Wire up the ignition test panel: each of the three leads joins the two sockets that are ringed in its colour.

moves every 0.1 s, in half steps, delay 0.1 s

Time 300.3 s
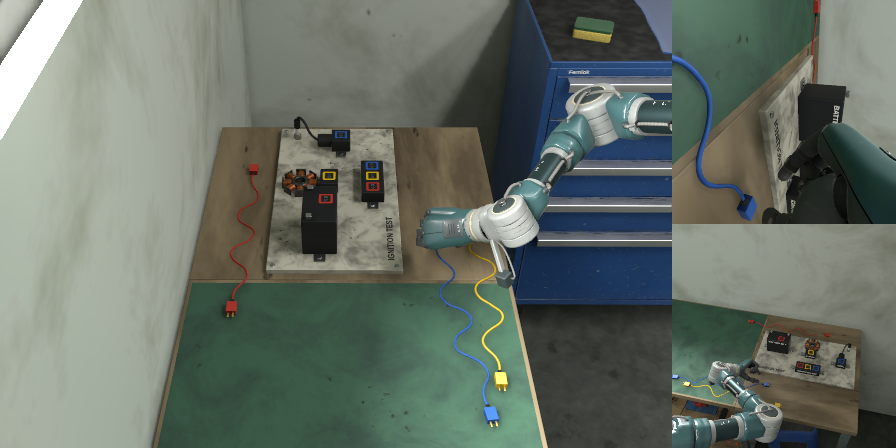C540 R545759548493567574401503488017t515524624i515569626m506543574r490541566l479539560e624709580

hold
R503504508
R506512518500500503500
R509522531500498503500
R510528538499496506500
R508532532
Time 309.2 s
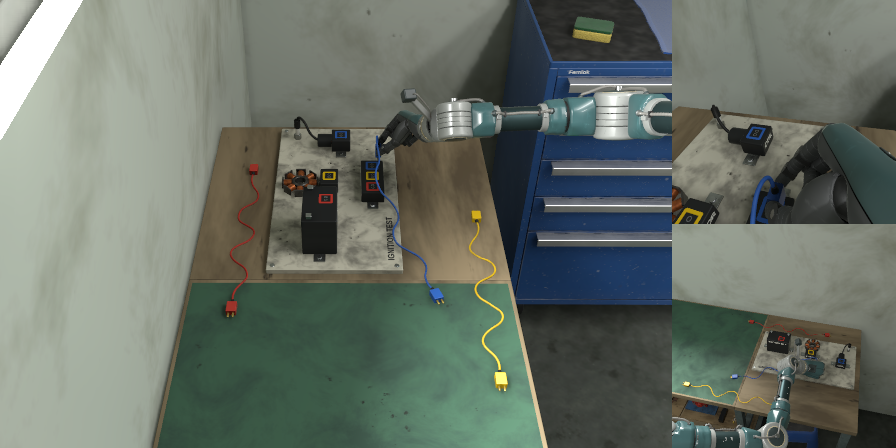C540 R521750612434575502503500600006t515531624i516560625m507545562r490543556l478542550e635713584

R499510498
R503504498
hold
hold
hold
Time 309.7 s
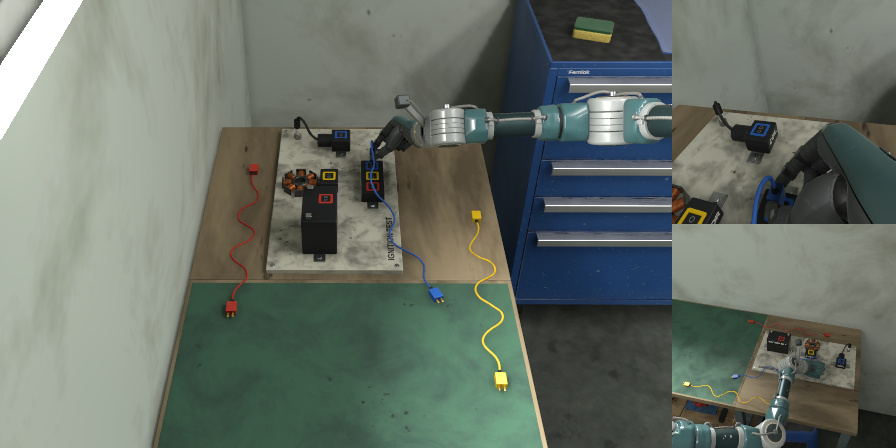C540 R518753613433574503504499600006t515531624i516560625m507545562r490543556l478542550e633714582

R502500499
R502502499499498498500
R502504499
R502506496500498500500
R502508496503498500500
R502508496
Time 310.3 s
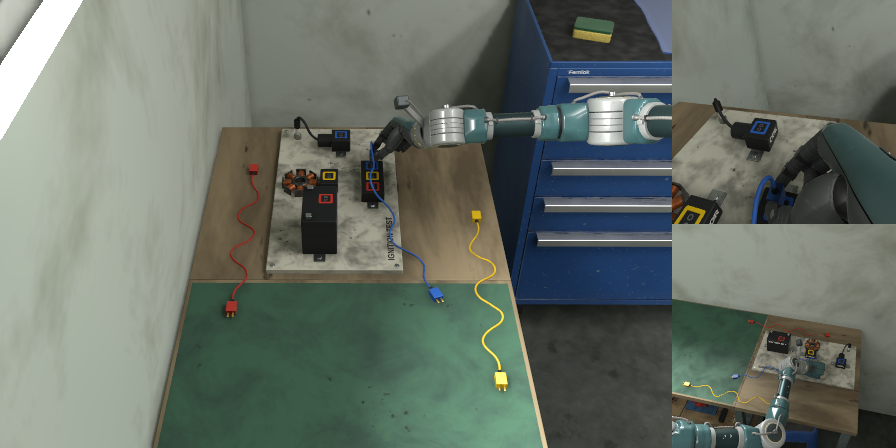C540 R518754613434575502503500600006t515531624i516560625m507545562r490543556l478542550e633714582

R502510496503500500500t502516495i503485495
R502512496506500501500t502519494i503482493
R501516494t502522492i504479491e495502497
R501520494504500499500t502525491i504476490
R500522497504502499500t502527489i504474488
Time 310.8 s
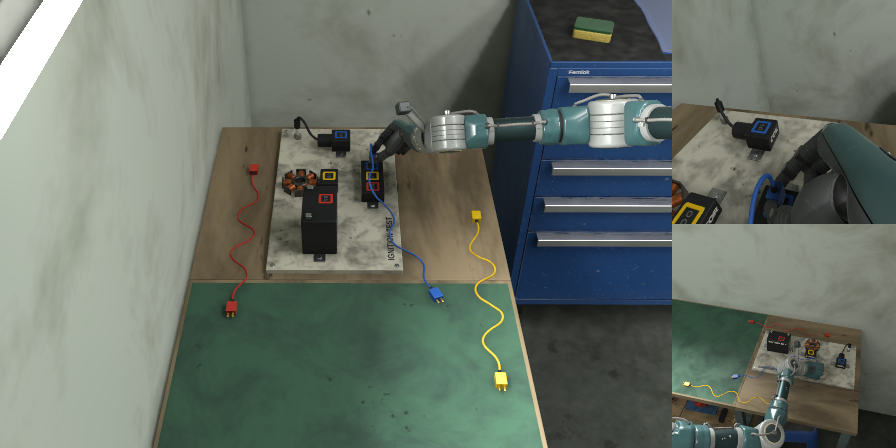C540 R518756612433574504502496600006t516531624i517559625m507545562r490543556l478542550e633715582

R503522498t501530488i503471486
R502520496
R502520496500500497500
hold
hold
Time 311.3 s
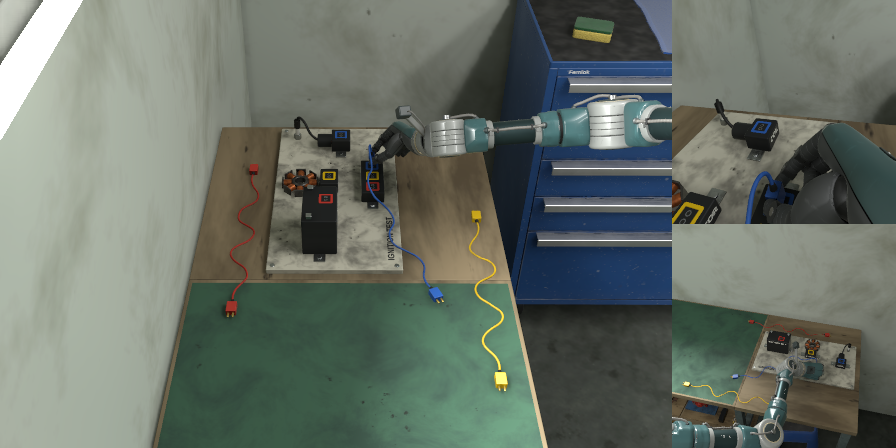C540 R517756612432573506503494600005t517532624i516559625m507545562r490543556l478542550e633715581

hold
R503514498498498497500t500515495i502485494
R503508498494498499500t500499500i500499500
R502504499493498501500i500501500
R503500498493498501500t500499500i500501500
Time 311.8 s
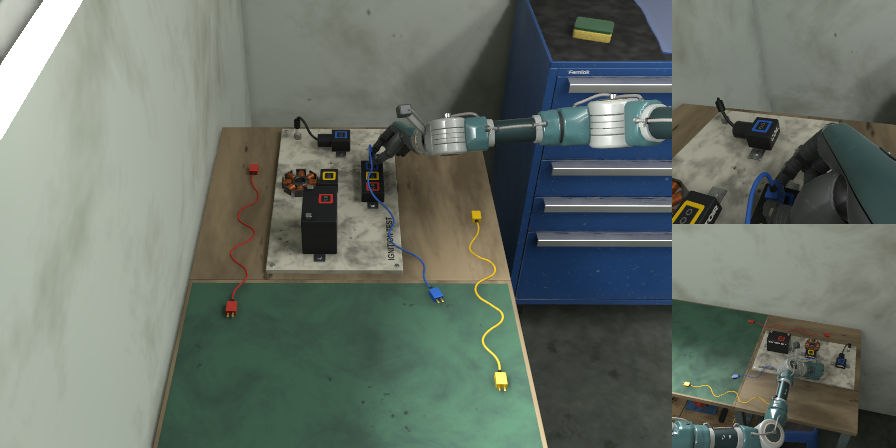C540 R518757612432573504501496600007t518530624i516560625m507545562r490543556l478542550e633715582

R502494496496498501500t500499500i500502500
R502492496t500498500i500502500
R500488497502502499500t500497500i500503500
R500482497505504493500t500498500
R496476495506506485500t499499500i499502500m500499504r500499504l501498503
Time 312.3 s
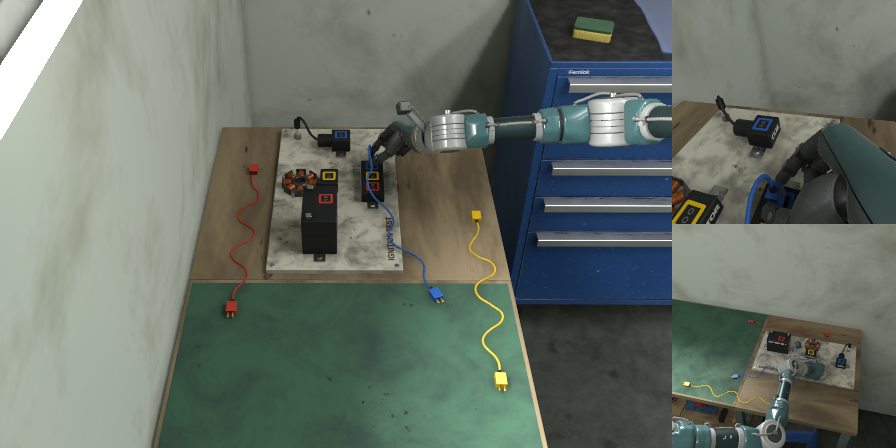C540 R517756612433574502501498600012t517527624i516564626m507545562r490543556l478542550e634715582

R495474497507506479500m500498507l500499503
R495480497506506472500t498500500i499501500m500499508r500498507l500499504
R495486497507504467500m500500506l500499502
R496490498508504465500m500500505r500500504l501497504
R496490498507504467500m500500502r500500502l501498503
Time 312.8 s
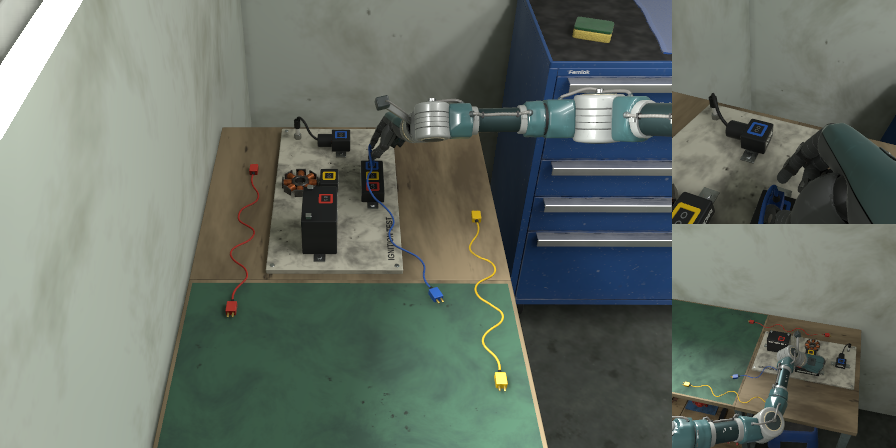C540 R516752612451587509504492600013t515527624i515566626m507543571r490541563l478540555e625711580

R498492497505504465500m499500502r500500502l501499503
R496492495507504467500
R496496495506502472500r500500502l500500502
R499496496505502481500m500500501
R502496499501500489500
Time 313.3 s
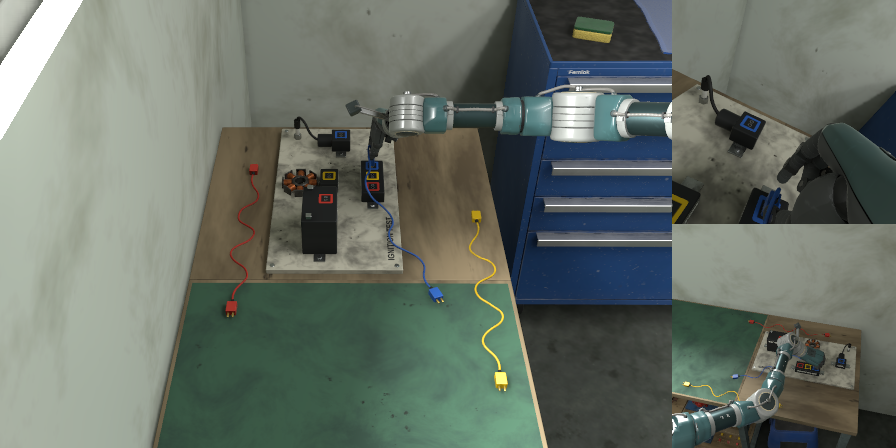C540 R516751612476596514504486599013t515527624i515566626m506543574r490541566l479539559e612705572

R503496498502500496500
R503498498
hold
hold
R501500494t500505500i500494500
R501500492
